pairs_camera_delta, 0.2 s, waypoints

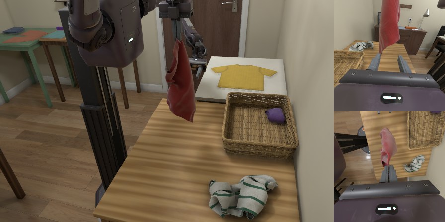R 39 -269 981, 8 84 54, 95 10 -29, 2. L 116 -166 1293, -28 69 -67, -95 -10 29, 49. Base. Camera 820, -8 -84 -54

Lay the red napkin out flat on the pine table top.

R: position x=-1 y=-10 z=-7 grip=-2 | L: position x=+2 y=-4 z=-4 rotation rx=-3.4 ry=-0.6 rz=+1.3 | base forward=+0 left=+0 turn_left=+0.0
